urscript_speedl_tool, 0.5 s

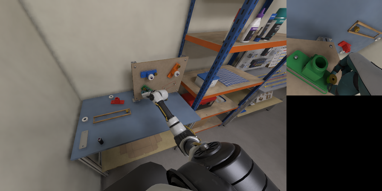R 12 531 665, -29 -1 96, -65 73 -20, 9, tips 14 29 124, 18 62 125, 7 45 63, -10 43 56, -22 42 51. Base. Head -30 42. Camera 1544, 0 67 74, 100 0 0

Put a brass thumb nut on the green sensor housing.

speedl(in_tool([0.000, 0.000, -0.005, -0.01, 0.00, 0.51]), a=5)
rq_move(255)
set_thumb([0.003, 0.001, 0.001])
set_index([0.000, 0.000, 0.000])
set_middle([0.000, 0.000, 0.000])
set_ring([0.000, 0.000, 0.000])
set_little([0.000, 0.000, 0.000])
set_base([0.000, 0.000, 0.000])
set_head([0.00, 0.00])
